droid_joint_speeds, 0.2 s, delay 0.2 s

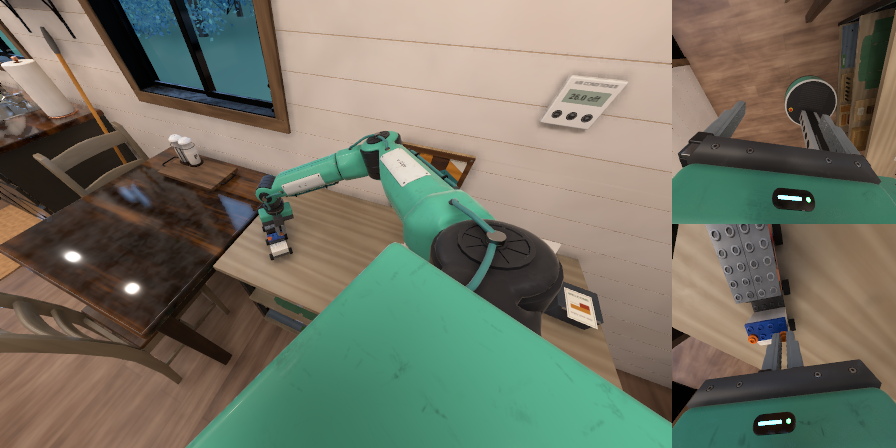R joints 75 42 -103 78 -96 66 62, 647 -305 122, -1 1 -100, -40 -92 0, 8. L joints 144 78 -122 129 111 -100 50, 391 374 501, 0 0 -100, 0 -100 0, 110. Torso joints 771. Base. Head -46 49. Camera 109 -55 796, 46 -47 -75, -72 -70 0

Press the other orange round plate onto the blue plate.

[-0.02, -0.04, 0.00, -0.06, 0.00, 0.01, -0.02, 1.00, 0.00, 0.00, 0.00, 0.00, 0.00, 0.00, 0.00, 0.00, 0.000, 0.000, 0.000, 0.00, 0.00, 0.00]
